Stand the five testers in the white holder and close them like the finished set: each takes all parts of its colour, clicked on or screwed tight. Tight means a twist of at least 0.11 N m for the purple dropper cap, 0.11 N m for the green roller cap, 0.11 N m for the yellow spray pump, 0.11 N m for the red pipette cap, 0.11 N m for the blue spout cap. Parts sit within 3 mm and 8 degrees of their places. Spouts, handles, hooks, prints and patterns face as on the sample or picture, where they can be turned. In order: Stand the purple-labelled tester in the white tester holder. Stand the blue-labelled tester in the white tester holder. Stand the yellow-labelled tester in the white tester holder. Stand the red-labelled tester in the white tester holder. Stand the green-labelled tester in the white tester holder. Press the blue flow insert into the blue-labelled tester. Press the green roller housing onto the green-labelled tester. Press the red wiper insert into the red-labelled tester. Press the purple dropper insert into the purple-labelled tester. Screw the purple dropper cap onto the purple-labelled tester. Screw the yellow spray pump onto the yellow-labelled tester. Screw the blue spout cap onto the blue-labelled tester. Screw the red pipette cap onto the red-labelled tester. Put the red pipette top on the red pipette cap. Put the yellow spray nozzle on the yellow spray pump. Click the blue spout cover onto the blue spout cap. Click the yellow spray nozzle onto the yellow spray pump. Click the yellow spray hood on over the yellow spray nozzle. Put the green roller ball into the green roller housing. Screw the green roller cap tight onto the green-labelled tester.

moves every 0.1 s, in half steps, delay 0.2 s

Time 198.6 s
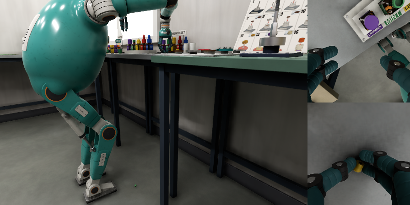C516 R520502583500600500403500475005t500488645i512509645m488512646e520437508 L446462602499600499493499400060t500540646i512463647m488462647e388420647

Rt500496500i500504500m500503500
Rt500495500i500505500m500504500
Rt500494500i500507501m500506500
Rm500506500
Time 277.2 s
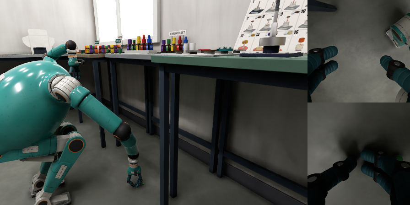C516 R464717508500600500595500530004t500489646i512511647m488510647e457598463 L353548590500600499493499400060t500540646i512463647m488462647e291512625

hold
hold
hold
hold
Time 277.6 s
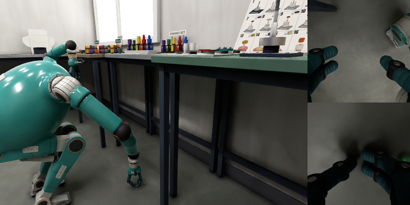C516 R464717508500600500595500530004t500489646i512511647m488510647e457598463 L353548590500600499493499400060t500540646i512463647m488462647e291512625

hold
R503488500t500493500i500506500m500506500
R508476504
R524472506m500506500
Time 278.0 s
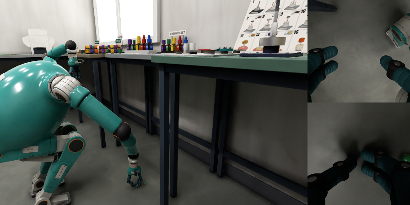C516 R464717508500600500595500530005t500489646i512511647m488511647e457598463 L353548590500600499493499400060t500540646i512463647m488462647e291512625

R537476511
R548482515
R552492516
R546502514
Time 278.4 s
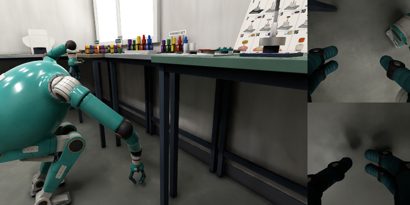C516 R470711510500600500595500530017t500482646i512516647m488517647e460595463 L353548590500600499493499400060t500540646i512463647m488462647e291512625

R537506513
R522504508
R507502502
hold
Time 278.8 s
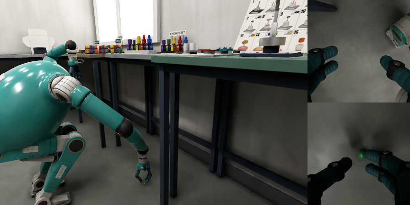C516 R479712512500600500595500530018t500482646i512517647m488517647e460596468 L353548590500600499493499400060t500540646i512463647m488462647e291512625

hold
hold
hold
R500502500
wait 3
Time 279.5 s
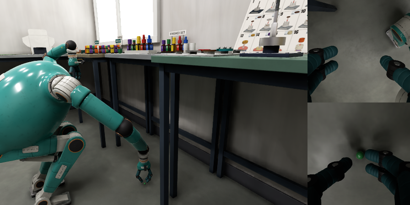C516 R480712512500600500595500530018t500482646i512517647m488517647e459596469 L353548590500600499493499400060t500540646i512463647m488462647e291512625

R500510500
R500522500
R497522500
R500516500
R500512500
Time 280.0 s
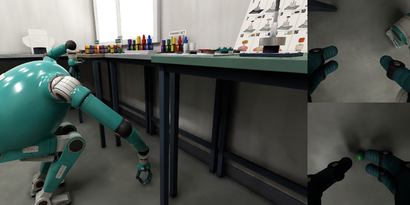C516 R479714512500600500595500530018t500482646i512517647m488517647e457598470 L353548590500600499493499400060t500540646i512463647m488462647e291512625

R500510500
hold
hold
Rt500505500i500496500m500496500
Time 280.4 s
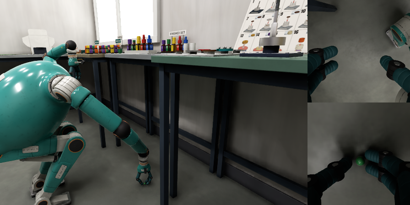C516 R480717512500600500595500530018t500482646i512517647m488517647e455600472 L353548590500600499493499400060t500540646i512463647m488462647e291512625

Ri500495500m500495500
Rt500505500
Rt500506500i500495500m500494500
Rt500506500i500495500m500495500
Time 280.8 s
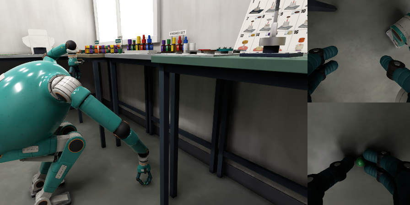C516 R479717513500600500595500530011t500485646i512514647m488514647e455600472 L353548590500600499493499400060t500540646i512463647m488462647e291512625

Rt500506500i500495500m500495500
Rt500501500i500497500
Rt500504498i500498499m500498499
hold
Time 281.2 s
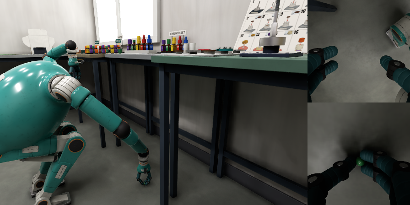C516 R479717512500600500595500530004t500488647i512510647m488510647e455600472 L353548590500600499493499400060t500540646i512463647m488462647e291512625

hold
hold
hold
R500498500
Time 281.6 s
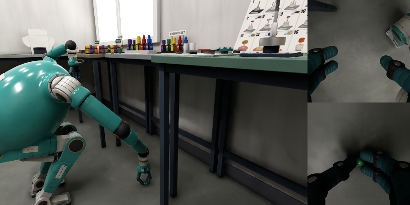C516 R479717512500600500595500530004t500489646i512510647m488510647e455600472 L353548590500600499493499400060t500540646i512463647m488462647e291512625

R500494500
R500488500
R500484500
R500488500
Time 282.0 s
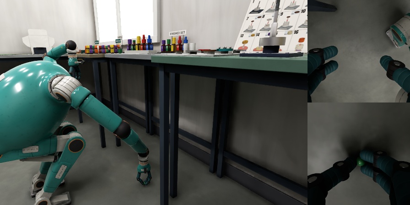C516 R479716512500600500595500530004t500489646i512510647m488510647e456600472 L353548590500600499493499400060t500540646i512463647m488462647e291512625

R500496500
hold
hold
R490494500e510490497
R480488501
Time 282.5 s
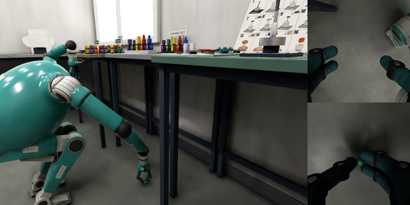C516 R479714512500600500595500530004t500489646i512510647m488510647e457598470 L353548590500600499493499400060t500540646i512463647m488462647e291512625

R472480500
R460474499
R453468497
R449466498
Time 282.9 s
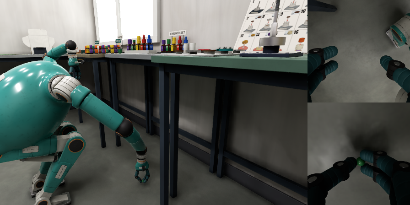C516 R475712512500600500595500530004t500489646i512510647m488510647e460595467 L353548590500600499493499400060t500540646i512463647m488462647e291512625

R450468500
R456472500
R466478500
R479484499
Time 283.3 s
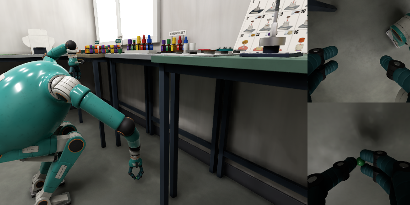C516 R465705512500600500595500530004t500489646i512510647m488510647e463591461 L353548590500600499493499400060t500540646i512463647m488462647e291512625

R487492500
hold
hold
hold
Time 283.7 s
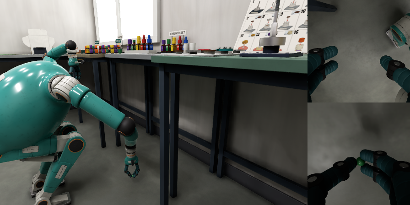C516 R459701512500600500595500530004t500489646i512510647m488510647e464590459 L353548590500600499493499400060t500540646i512463647m488462647e291512625

R498484504
R495464507e515478496
R494446508e521466493
R490432510
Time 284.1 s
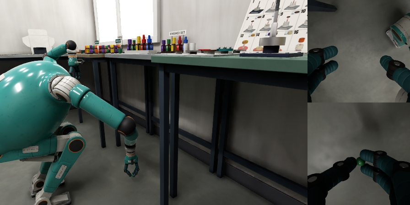C516 R459699513500600500595500530004t500489646i512510647m488510647e464589458 L353548590500600499493499400060t500540646i512463647m488462647e291512625

R487416513
R484406516
R484402516
R483404517e520452496
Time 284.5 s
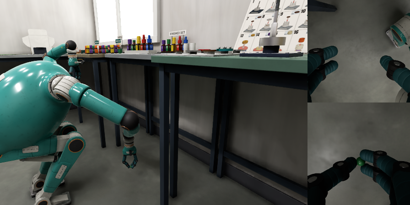C516 R457682515500600501595500530004t500489646i512510647m488510647e469581456 L353548590500600499493499400060t500540646i512463647m488462647e291512625

R482404515e520452502
R480404517e517456502
R479404515e514460504
R479404515e512460508
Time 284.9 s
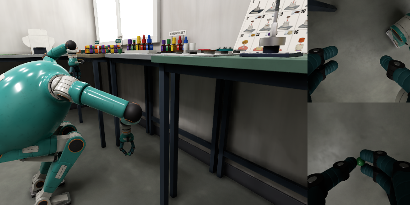C516 R453661519500600500595500530004t500489646i512510647m488510647e473571454 L353548590500600499493499400060t500540646i512463647m488462647e291512625

R477404516e512460511
R476404518e511462514
R474406516e510464518
R474406516e509462521
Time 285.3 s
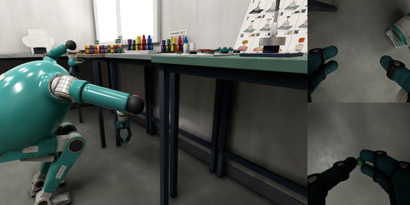C516 R448640522499600500595500530004t500489646i512510647m488510647e476562455 L353548590500600499493499400060t500540646i512463647m488462647e291512625

R473404517e509462526
R470406517e509462529
R469406516e507460533
R470406517e505458537
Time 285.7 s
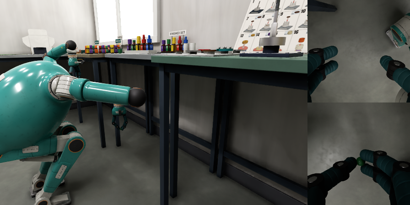C516 R442618526499600500595501530004t500489646i512510647m488510647e478553460 L353548590500600499493499400060t500540646i512463647m488462647e291512625

R470408517
R467408517
R464408517
R464408517
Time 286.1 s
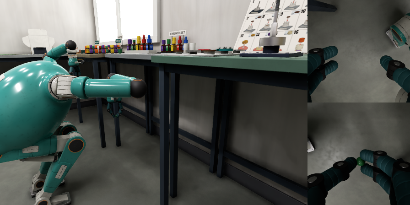C516 R435598530499600500595501530004t500489646i512510647m488510647e479544467 L353548590500600499493499400060t500540646i512463647m488462647e291512625

R463408515
R462408516
R462410516e483436548
R462412516e480436545
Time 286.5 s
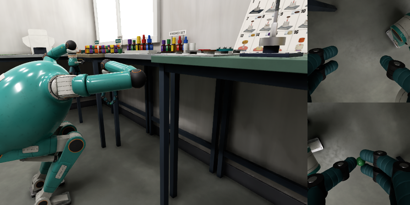C516 R427577533499600500595501530004t500489646i512510647m488510647e478534478 L353548590500600499493499400060t500540646i512463647m488462647e291512625

R463420515
R468432511
R474446509
R482462507
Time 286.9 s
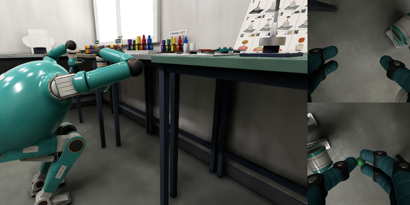C516 R419558536499600500595501530004t500489646i512510647m488510647e474521488 L353548590500600499493499400060t500540646i512463647m488462647e291512625

R491480505
hold
hold
hold
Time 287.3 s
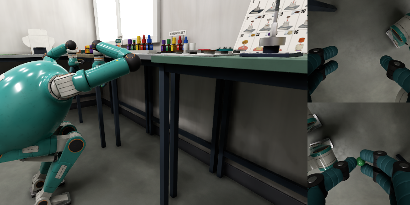C516 R415551537499600500595501530004t500489646i512510647m488510647e471515492 L353548590500600499493499400060t500540646i512463647m488462647e291512625

R500500500 L500498500
R500494500e498496501 L500494500e500496500
R500486500e497490500 L500486500e501490502
R499478498e496482498 L499478498e503484503
R499472498e495476497 L499472498e504478505
R500464500e492468496 L500464500e507472505
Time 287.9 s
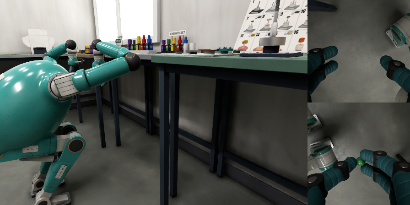C516 R415550537499600500595501530004t500489646i512510647m488510647e471514492 L353547590500600499493499400060t500540646i512463647m488462647e291511626

R500456500e491462495 L500456500e512472508
R499450498502500499500e491458495 L499450498502500499500e530488524
R497448500i500497499m500497499e489456493 L499450498e541496531
R498452501e489454493 L500454500e536488525
